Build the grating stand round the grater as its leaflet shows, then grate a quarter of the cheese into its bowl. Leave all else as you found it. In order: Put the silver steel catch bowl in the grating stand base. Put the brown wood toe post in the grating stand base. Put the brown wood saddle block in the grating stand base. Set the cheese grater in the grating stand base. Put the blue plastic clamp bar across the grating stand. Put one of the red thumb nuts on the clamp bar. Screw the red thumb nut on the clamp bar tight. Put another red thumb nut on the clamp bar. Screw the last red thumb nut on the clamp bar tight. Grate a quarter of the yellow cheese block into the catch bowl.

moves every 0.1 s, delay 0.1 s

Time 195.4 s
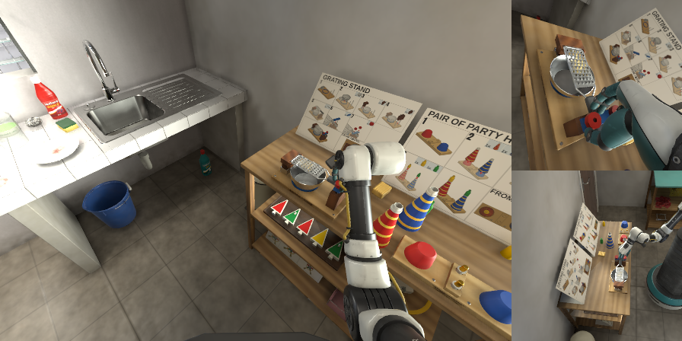C545 R569634370501600500488500599033t515523624i524571626m506571625r490540566l479539560e561626280 E499543

R500499499499441501500t500505500i500494500m500495500
R500498499499441501500t499499500i500494500m500495500
R500497499500466502500i500494500m500495500
R500497500500508501500i500499500m500494500
R500499498500543500500m500494499
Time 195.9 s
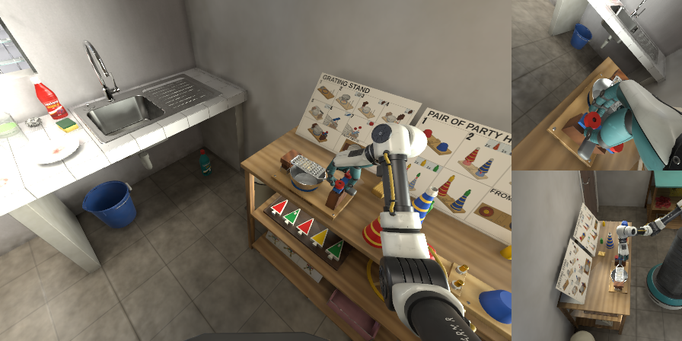C545 R569634370501600501414500552025t515523625i524563626m506563626r490540566l479539560e574614288 E499543

R499498497500557500500t500504499i499497499m500499499
R499498498500559501500t502512498i499493499m500496498r500500499l500500499
R499499499500559500500t502519495i499489497m499491496r500500497l500500497
R500499499500560500500t502522494i498488496m499486494
R499499499500560499500r500500497l501500497
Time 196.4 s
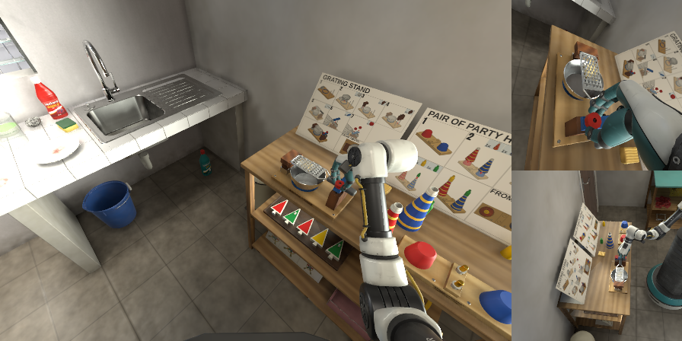C545 R569634370499600500484500599021t515526625i524561626m507563626r490540565l479539558e563626279 E499543

R499499499499559499500r500500497
R499499498499559499500l500500498
R499499498499560499500r500500497l500500498
R498499498499560499500
R498499498499559500500t501510497i499494498m499493497r500500499
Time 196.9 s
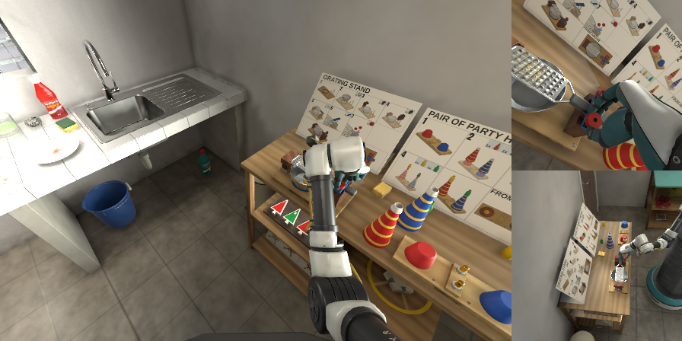C545 R569635370499600501575500566020t514527624i524561626m507563626r491540560l479540555e540624284 E499543

R497499498499559500500t500499500i500499500m500499500r500500502l500500501
R497498498499536499500t500498500i500502500m500502500r500500502
R497498499499492499500t500496500i500504500m500504500
R497499498499457500500t501493500i500510499m500508499r500500501l500500502
R498499498500444500500t501497500i499510499m500507498r500500502
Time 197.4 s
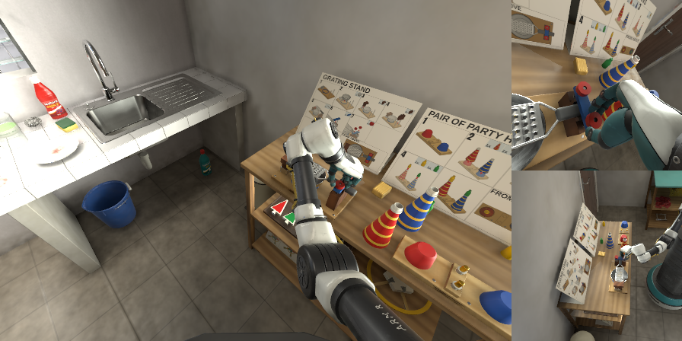C545 R569635370500600500600500509026t514524624i524564626m507567627r491540561l479539555e536615293 E499543

R500498498500442500500t501500500i500505500m500503499r499501503l500499502
R500498499500441500500m500499500r499501503l500500502
R500498500500441500500t500502500r500500502
R499498500500442500500r500500502l501500502
R499498499500441500500
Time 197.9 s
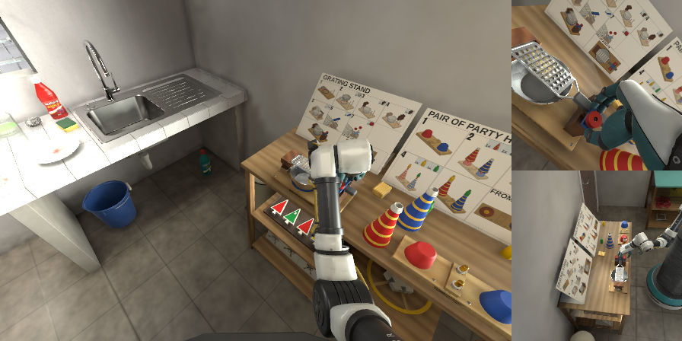C545 R569635370500600500547500588034t515522624i524571626m507571626r490541565l478539558e546626281 E499543

R499498499500441500500r500500501l500500501
R500498499500441500500t500505500i500494500m500494500
R500498499500441501500
R500498499499441501500t501500500i500493500m500494500
R500497500499441501500t500499500i500493500m500494500
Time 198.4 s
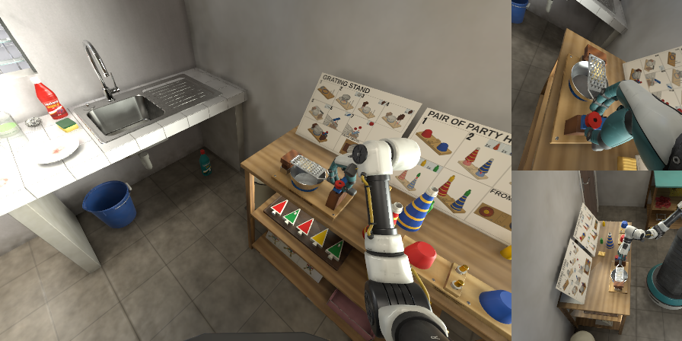C545 R569635370502600500451501587027t515524625i524567626m507567626r490540566l478539560e570622281 E499543

R499497499500466502500i499493500m500499500
R499497499500508501500t500502499i499498499m500499499
R500498497500543500500t500512498i499496498m500496498r500500499l501500499
R500498498500557500500t501519496i499493497m499493497r500500497l501500497
R500498499500560501500t502520495i498490497m499490496
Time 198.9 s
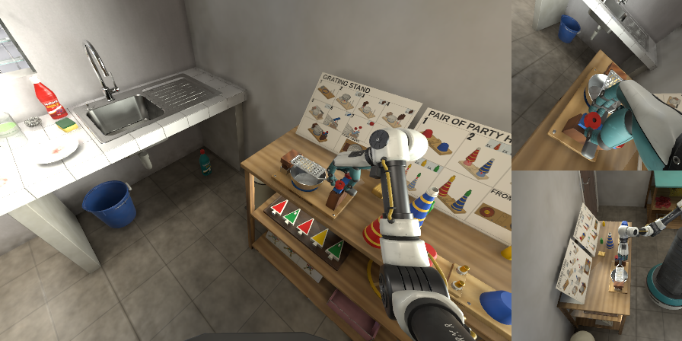C545 R569635370501600500431501572023t515525624i524563626m507564625r490540566l479539559e574619284 E499543

R499498500500559500500i498489496m499488495r500500497l501500497
R499498500500559499500r500500497l501500498
R498498499500559499500r500500497l500500498
R498498499500559499500i498490497r500500497l500500498
R498498499500559499500
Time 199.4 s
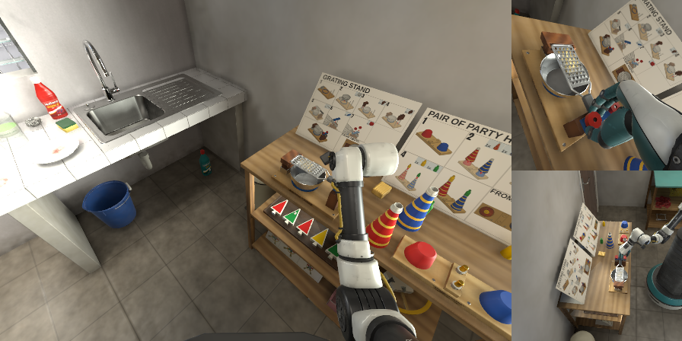C545 R569635370499600500524500597021t514527624i524562625m506563625r490540561l479539555e552627279 E499543

R498498499499559499500r500501497l500501498
R498498499499559500500
R497498499499560500500
R497498499499559500500t503518494r499501498l500501499
R497497499499546499500
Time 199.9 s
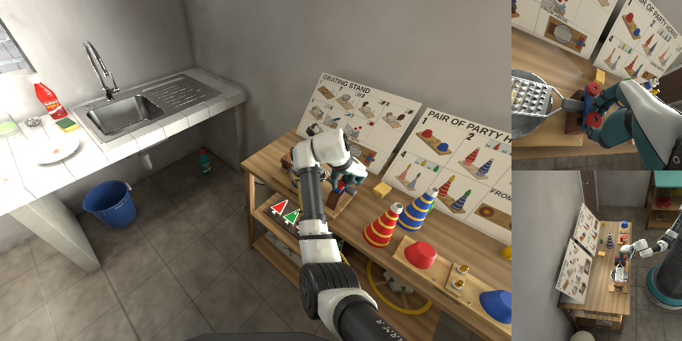C545 R570635370499600501595501530021t514527624i524562626m506563625r490541558l479540552e537619289 E499543

R497497499499526499500
Rr500502499l500501499
hold
hold
R497497500500488500500t501509498i499494498m500494498r500499500
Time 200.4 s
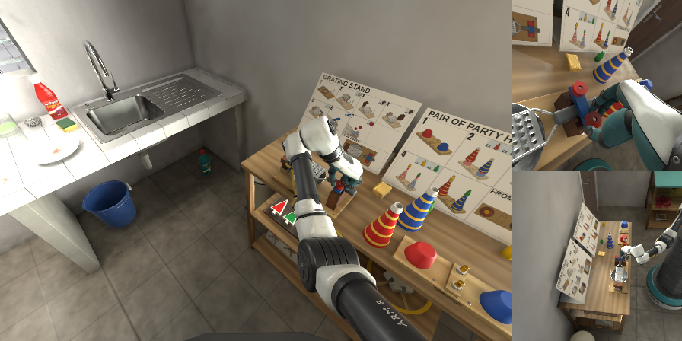C545 R569635370501600500599499488021t515527624i524562626m506564625r490543556l478542551e536611296 E499543

R497497500500475500500t499500500i500499500m500499500
R497498500499460501500t500498500i500502500m500502500
R497498500499450501500t500496500i500504500m500504500
R498498499499445500500t500495500i500508499m500506499r500499502l500499501
R499498499500444499500i499508499m500506499r500499504l501498505
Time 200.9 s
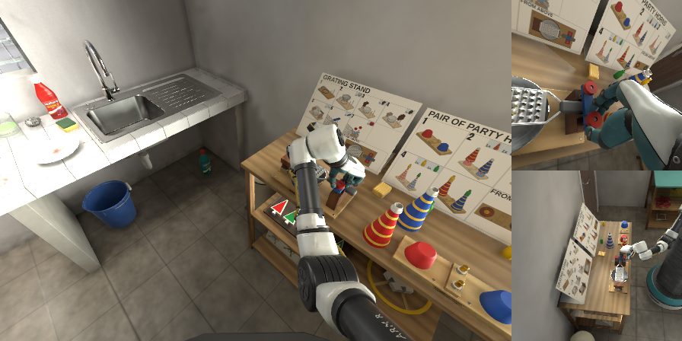C545 R569635370499600500594501535026t515525624i524565626m506567626r490542556l478542551e537619289 E499543

R500498499501444500500t500500501i500504500l500499503
R499499499500444500500t500501500m501501500r500499506l501499505
R499498499500444500500i500499500m501499500l501499504
R499498499500444500500t500506500i500495500m500496500r500499505l501499505
R499498499500444501500t500504500i500495500m500496500r500500503
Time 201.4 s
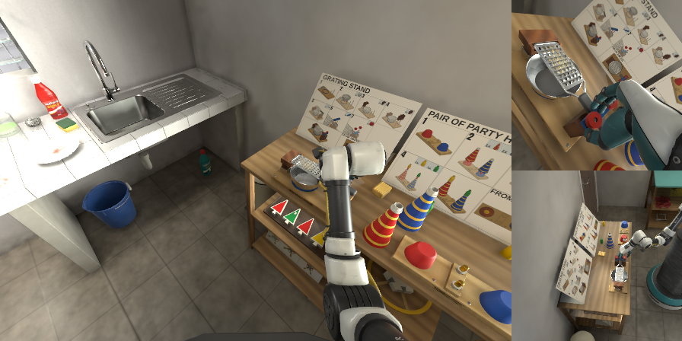C545 R569635370501600500525500597034t515523624i524572625m506572625r490540563l479539557e551627280 E499543

R499498499500447501500t500504500i500495500m500496500
R500498499500456501500t500499500i500495500m500496500
R500498500500471501500t499499500i500495500m500496500
R500498500500502501500i500495500m500496501
R499498499499531501500i500499500m500496501
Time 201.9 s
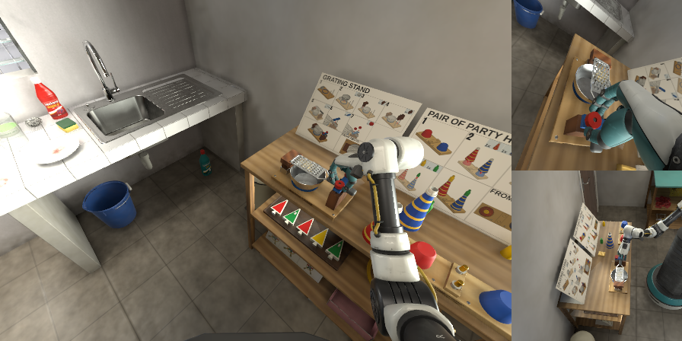C545 R569635370501600501448500585026t516524625i524564626m506565625r490540566l479539560e571622281 E499543

R498499498500547500500m500495500
R499498499500551500500t500503499i499498499m500499499
R500499499500552500500t501510498i499494499m500495498r500500499l500500499
R500499498500549500500t501517496i499491498m499491496r500500497l500500497
R499498498500532499500t502521495i498490497m499488495
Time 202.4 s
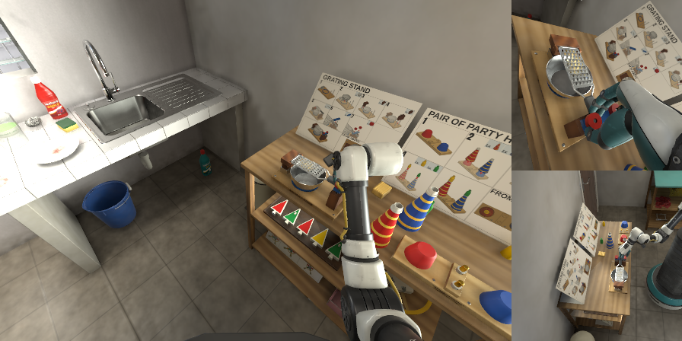C545 R569635371499600501515500599023t515525624i524562625m507564626r490540566l479539560e555627279 E499543

Rr500500497l501500497
R500498498499503499500i498490496m500487494r500500497l501501497
Rt502518494
Rr500500497l500500498
R499498499499511500500l500500498
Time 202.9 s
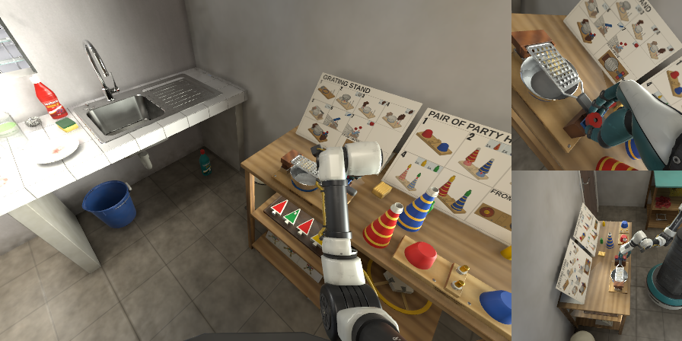C545 R569635370500600501541499591020t516527624i524561625m507564626r490540561l479540555e547627280 E499543

R499499499499529500500t501518495r500501497l500500498
R499498498500544500500
R499498498500551499500l500501498
R498498498500541499500r499501499
R498498498500523499500
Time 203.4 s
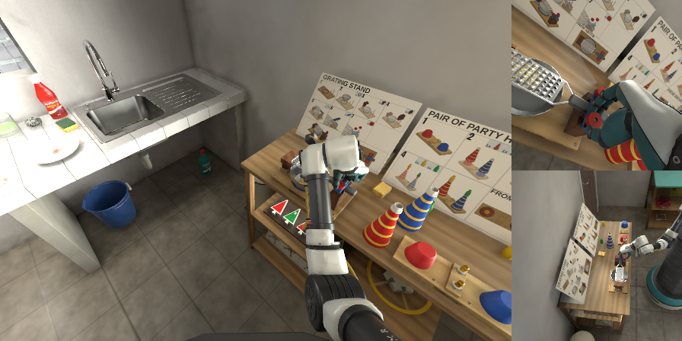C545 R569635370500600501580500561020t516527624i524561625m507564626r490541557l479540552e539623284 E499543

R499498498500508500500
Rr500501499l500501500
R498498498
R498498498499498500500t501514497i499493498m499490497
R498498498499489500500t500505499i500497499m499497499
